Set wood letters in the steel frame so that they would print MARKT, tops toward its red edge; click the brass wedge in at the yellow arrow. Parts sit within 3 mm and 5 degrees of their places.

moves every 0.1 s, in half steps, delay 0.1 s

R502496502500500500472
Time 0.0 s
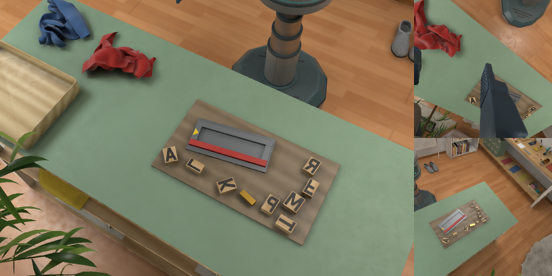C561 R477726498500600500598500480090e540619556

R507496494500494502500
R515498485503484505500
R527496470504472511500
R534494458506462515500
R540494449508452519500
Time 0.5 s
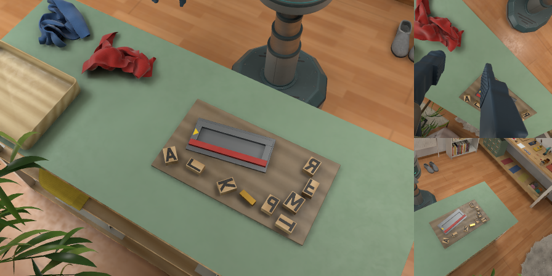C561 R480725493495600502600505494062e542619554

R541494439510444522500
R543492431509438523500
R546492427509438523500
R545492426510440523500
R543494423510440524500
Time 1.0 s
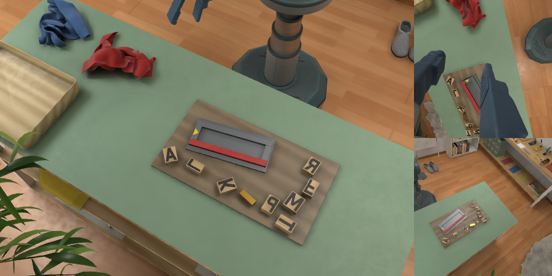C561 R491724475473596502586523546062e552618547

R543494420508438523500
R542494419508438524500
R544494416508440525500
R544494411508440526500
R547494407507440528500
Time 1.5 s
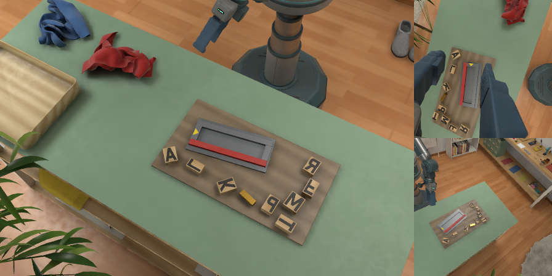C561 R502724453455588490541531586062e561620539

R548494405508440527500
R548494403507440527500
R549494402508440527500
R552496401507442530500
R551496400505444531500
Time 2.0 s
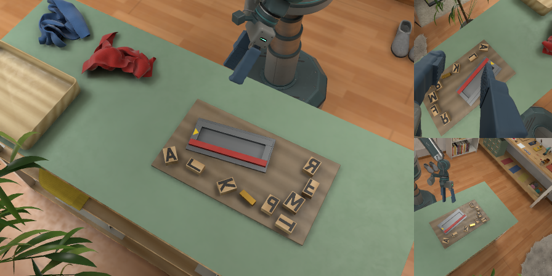C561 R514723427445578468482526595062e569625530

R553496398504446529500
R553496399504448528500
R552496405502450529500
R547496412502454529500
R543498425501462526500
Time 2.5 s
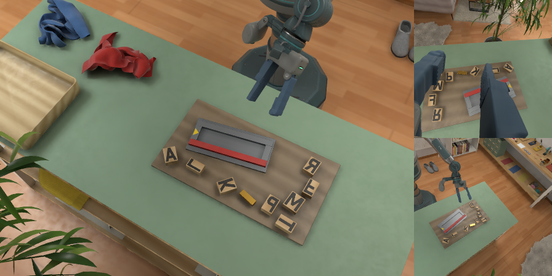C561 R528723401447565446435510576062e574634520

R535498438501470520500
R527498454500476514500
R518496469499482511500
R510496484498490507500
R504496495
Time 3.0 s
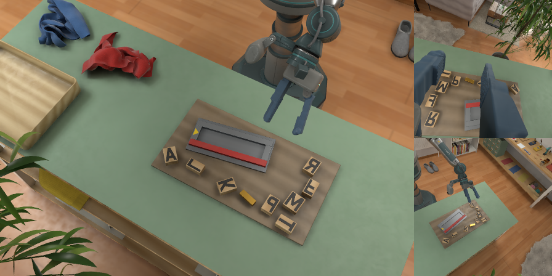C561 R536723387451558435419497558062e577641514

hold
hold
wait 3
R499496506
R497496507
hold
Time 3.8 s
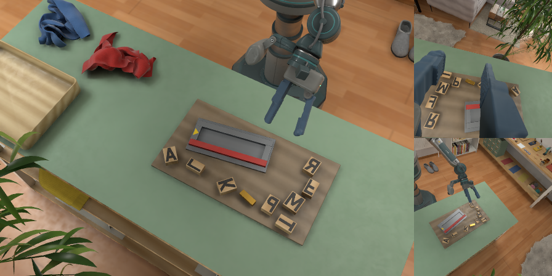C561 R536723386452558434419497558062e577641514

hold
hold
B503501500
B513505500
R501498502 B526511500
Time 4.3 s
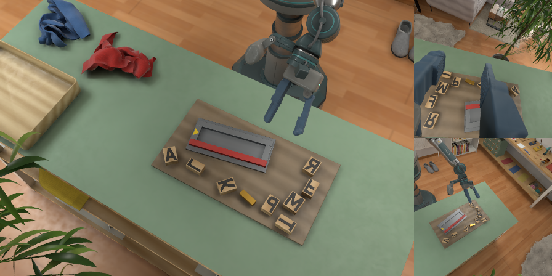C561 R536723386452558434419498558062e577641514

B538517499
B546521499
B551522500
B551522500
B546520499
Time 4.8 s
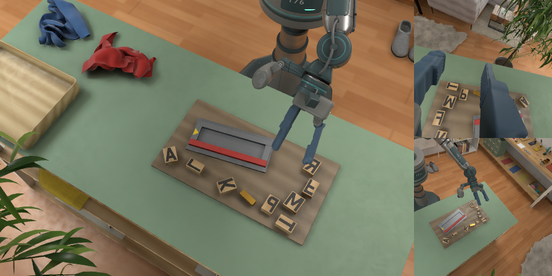C561 R540723365451558434419498558062e581642492

B537516499
B524510500
B511504500
hold
hold
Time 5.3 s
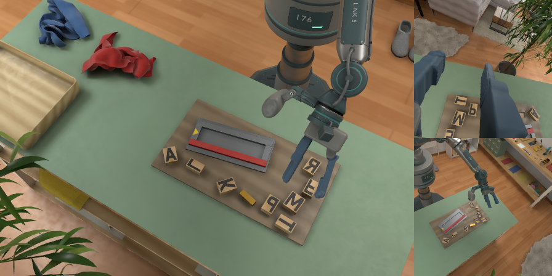C561 R544723347451558435419497558062e584640476

hold
hold
R500500500
hold
hold
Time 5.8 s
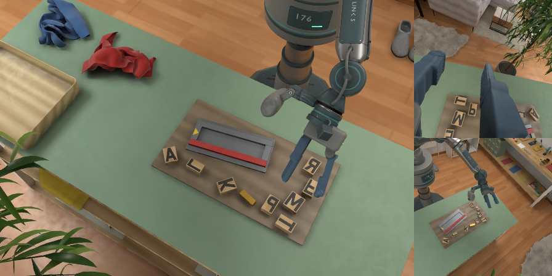C561 R543723348451558435419498558062e584641475

R500500503
R500506503e498516494
R500516503e499526496
R501524504e499536496
R501532504e499542496
R501540504e498548494
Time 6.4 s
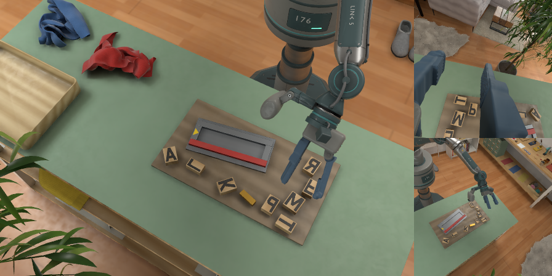C561 R543725348451558435419498558062e584645475

R500548503e499554491
R500550503e499554491
R500542503e498550494
R501540504e499550496
R501540504e499552496
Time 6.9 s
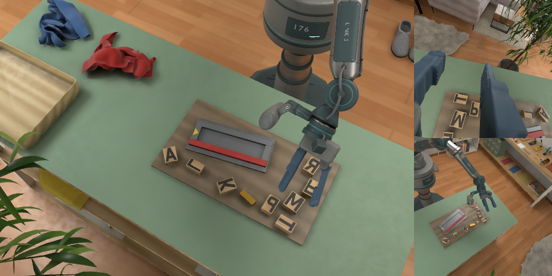C561 R543739348451558435419498558062e584656475

R500542503e499552496
R500542503e498550494
R500540503e498548494
R500536503e499548496
R500538503e499550496
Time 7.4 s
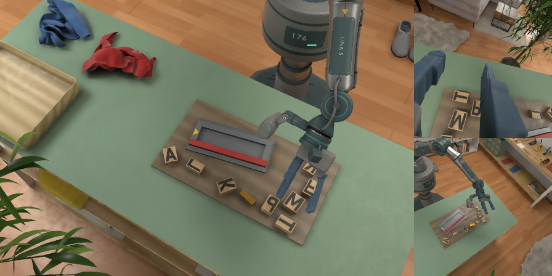C561 R543750348451558435419497558062e584668474

R501540504e499550496
R501542504e499550496
R500538503e499550496
R500540503e499550496
R500538503e499550496
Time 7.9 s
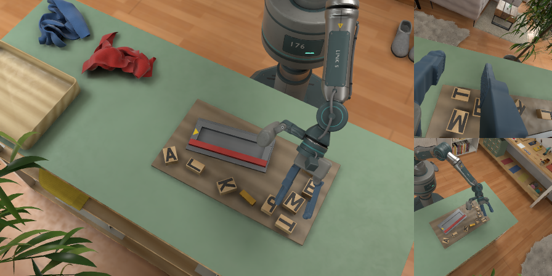C561 R543761348451558435419498558062e584679475

R500544503e499552496
R500542503e499552496
R500542503e499550496
R500538503e499548496
R502538503e499548496
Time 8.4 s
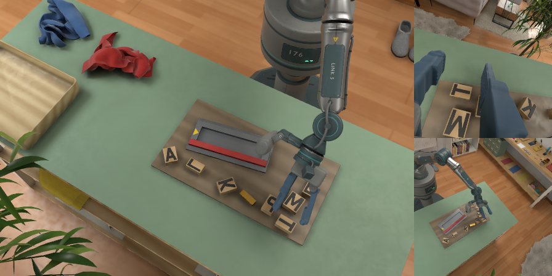C561 R543772348451558435419497558062e584691475

R502538503e499548496
R500540503e499548496
R500538503e499548496
R500538503e499548496
R500532503e500546497
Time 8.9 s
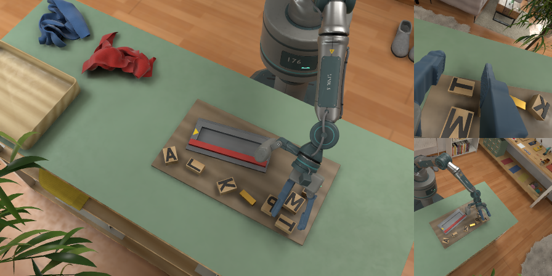C561 R543784348451558435419498558062e584701474

R500526503e499544498
R500518503e499532498
Re499518496
hold
hold
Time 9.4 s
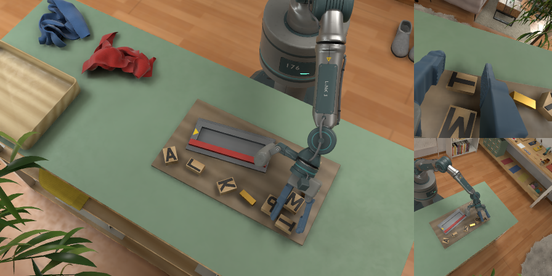C561 R543790348451558434419498558062e584709475

hold
hold
hold
R505502507
R509504509500498500500
R509510509
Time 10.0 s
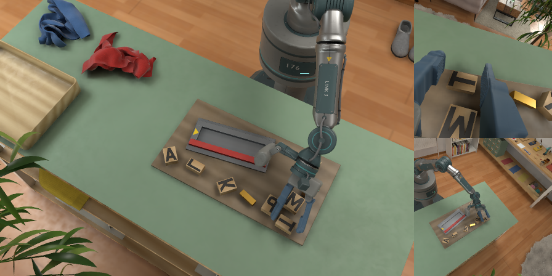C561 R544791348451558434419497558062e584709475

R503514505
R501520502
R500520500
R501516502
R501508502
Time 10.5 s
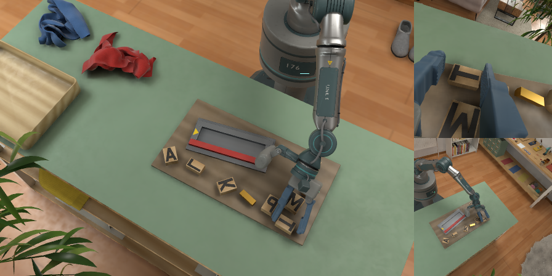C561 R545796348452558434418497558062e584710474

hold
R499498503
R499498503500500500478
hold
hold
hold
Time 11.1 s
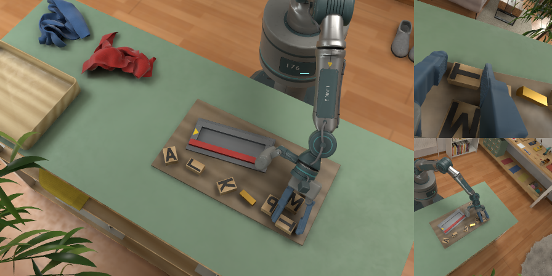C561 R545797348452558434418497558052e584711474

hold
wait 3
R499482503
R499464506500502500500
R496446522500510500500
R492444545500522500500
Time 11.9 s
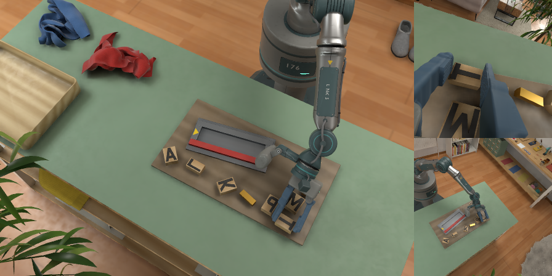C561 R545793349451558434419497558050e585709475

R488450571500538500500
R483462593500550500500
R482474606500558500500
R481482610502562501500
R484490611502564501500
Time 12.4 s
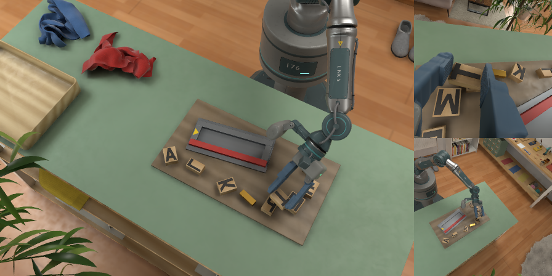C561 R541782367432557454443498582051e589700482

R484494612503564499500
R484500612503564499500
R484504610502562501500
R487510603502560500500
R489514594502556500500
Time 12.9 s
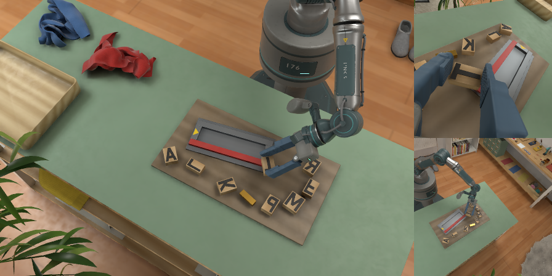C561 R537781396418558497495498600051e591699482

R490518577502548500500
R492522560500538500500
R495524540500524500500
R497520524500514500500
R499510511
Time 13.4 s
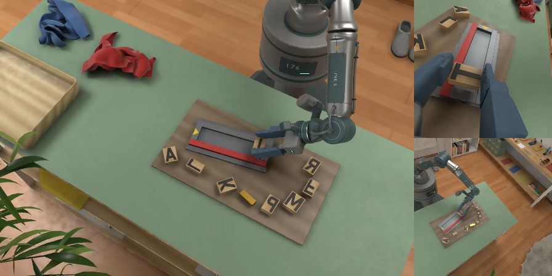C561 R534786413423558528532498595051e589703479

R499502504
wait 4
R501498502
R500498500
hold
hold
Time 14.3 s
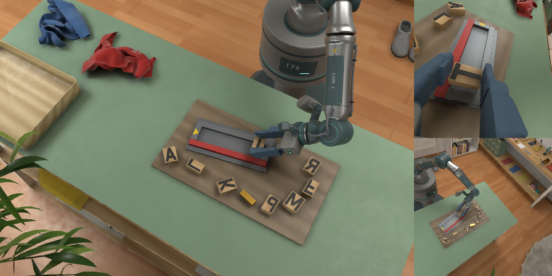C561 R534788414424558530535497594051e588704478

hold
R501506502
R499514503500498500500
R499520503
R501518502
R503516501
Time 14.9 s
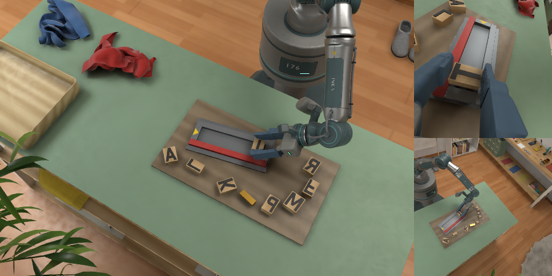C561 R534790414424558529534497594051e588705478

R503512501
R503508501500500500500
R503504501
hold
R501500502
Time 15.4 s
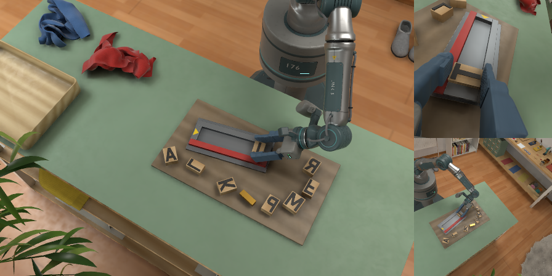C561 R535794414424557529534497594050e589707476

hold
hold
R501500502500500500511
hold
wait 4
R501482502
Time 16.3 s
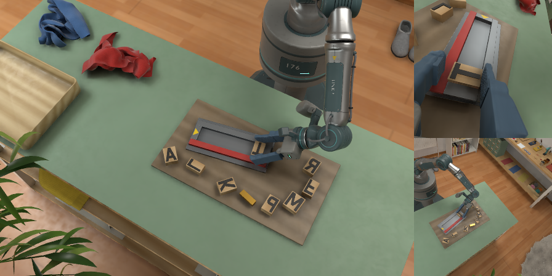C561 R535794414424557530534497594062e589707476

R499464503500496500500
R488454496499482496500
R477456487498466494500
R467466478498450492500
R461476470498440492500
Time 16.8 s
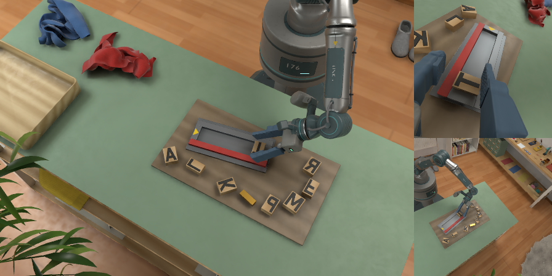C561 R532786412421559516517497598062e588700482

R456482465497434492500
R458486462496434490500
R461490461495434491500
R461492458494434492500
R461494456494434493500
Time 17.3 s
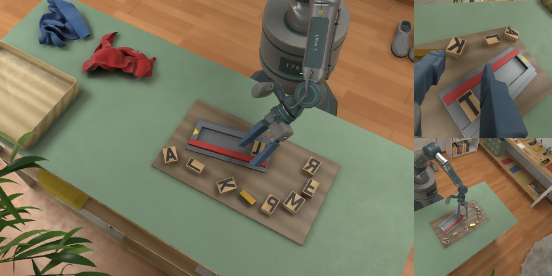C561 R521783402430565469460500591062e582687497

R463494454495434493500
R466496454494434494500
R466496453494434498500
R469498452493432498500
R470500453493432500500
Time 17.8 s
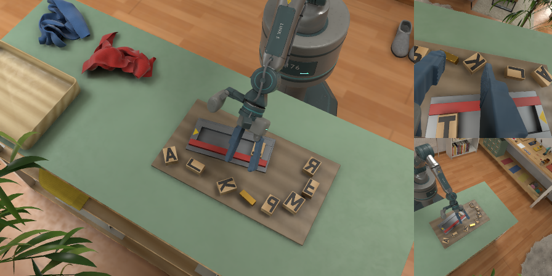C561 R512783389463566434415505552062e570685503

R473500453492434502500
R476504454491436504500
R480508458491438507500
R482512464491444507500
R489514472490454508500
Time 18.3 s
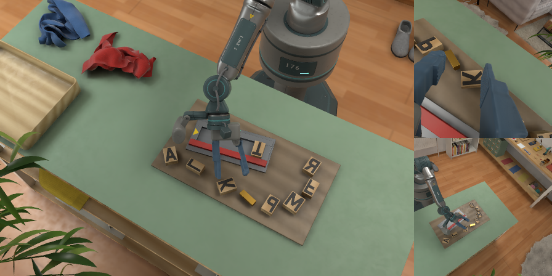C561 R506785377505561421400504496062e552697498

R492516477491462507500
R496516485493474507500
R497516493495484505500
R501508498
R502502501498498499500
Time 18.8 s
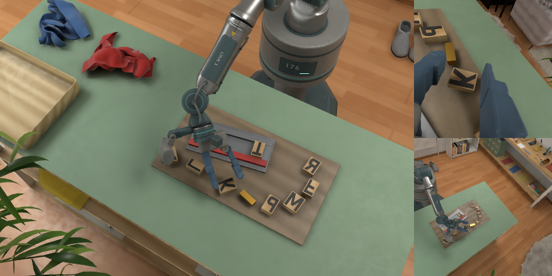C561 R504789373523558422404498471062e542709492

hold
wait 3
R502496501
R504494501
hold
R504496501
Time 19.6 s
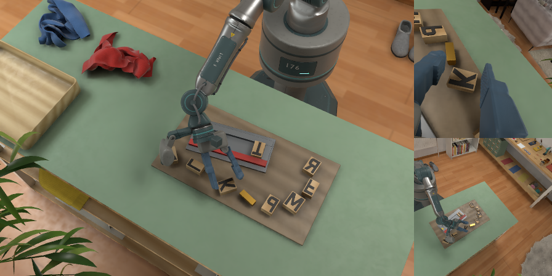C561 R504790373524557422405498470062e541710491

hold
hold
R504508501
R504520501
R504526499
R504520501
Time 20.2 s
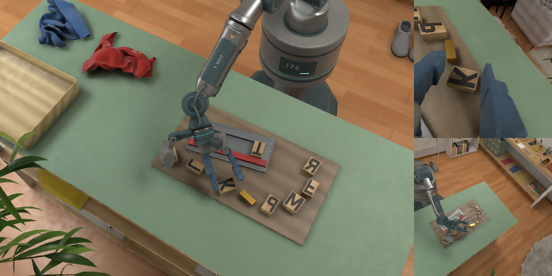C561 R504793372524557422405498470062e541711491

R506514502
R507508504
hold
R504498501
hold
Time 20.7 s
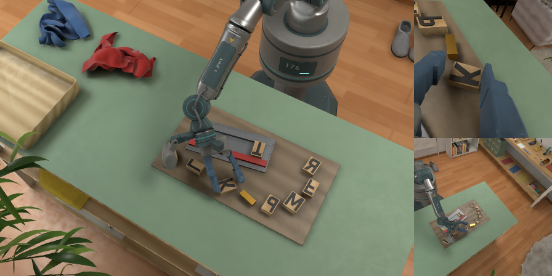C561 R505796373524557422405498470062e541713490

R502498501500500500478
hold
hold
hold
hold
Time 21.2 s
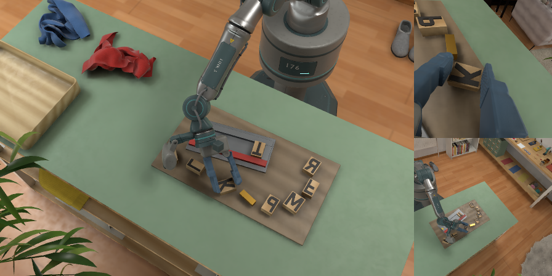C561 R505796372524557422405498470051e541713490

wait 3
R503480503
R505460504
R512440514500490500500
R522436528500476500500
R536442549500456500500
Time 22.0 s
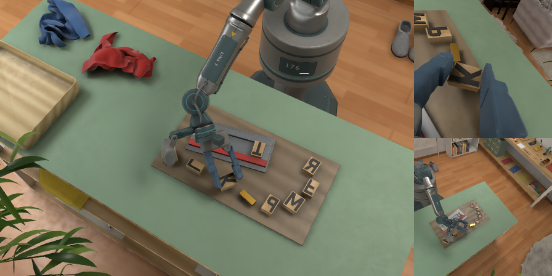C561 R507788374527557423406498465051e542709492

R549458564500442500500
R557474573500436500500
R558488575499436497500
R555500574500438497500
R551510570500442497500
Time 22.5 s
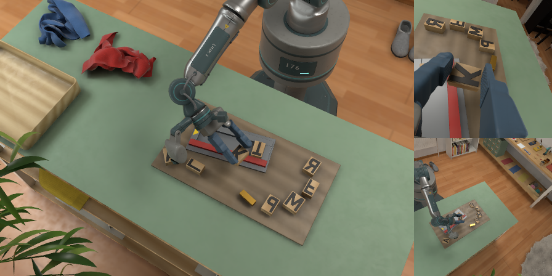C561 R519780391561557446435497424050e538710495

R544518559500452500500
R536524548500462500500
R524524530502474499500
R513522516502486499500
R507514508
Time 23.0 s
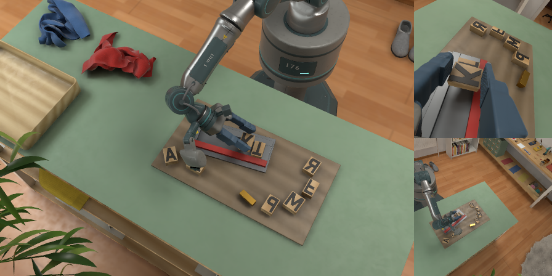C561 R527786403576557470465498406050e536716491

hold
hold
hold
R503508501
R503518501
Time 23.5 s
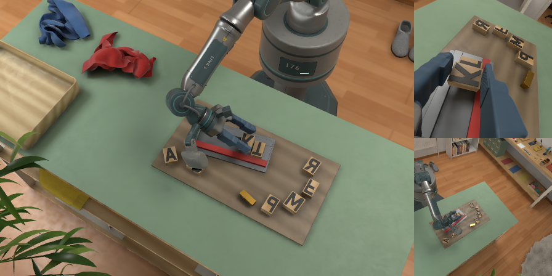C561 R528788403577557471465498406051e536717491

R504522501
R504518501
R504516501
R503512501
R503508501
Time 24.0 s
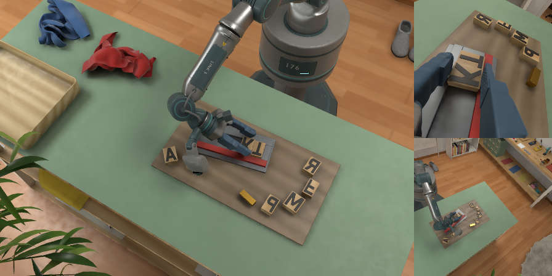C561 R528793403577557471466498406051e535719490

R504504501
hold
hold
R504498501497500499511
hold
R503500501500500500500
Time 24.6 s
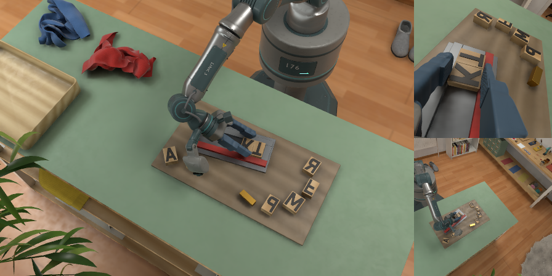C561 R529794403577557470466498406051e535719489

hold
hold
hold
R503478501
R506458498
R526446491498504501500
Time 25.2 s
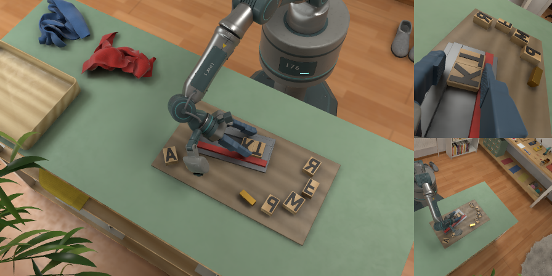C561 R529794403577557471466498406062e535719489

R553450481500510500500
R583460470500516500500
R601472462500518500500
R611486459500520500500
R609494459501522502500
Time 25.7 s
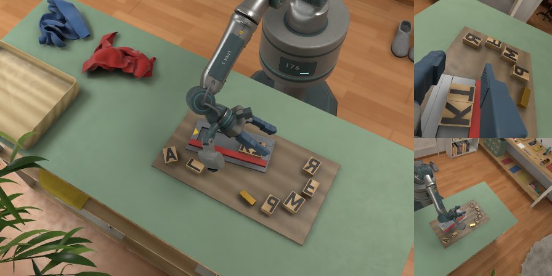C561 R544783396574557463456498410062e546706492

R602504463501520502500
R594510467498518501500
R577520473500514500500
R560522479500512500500
R538524488500508500500
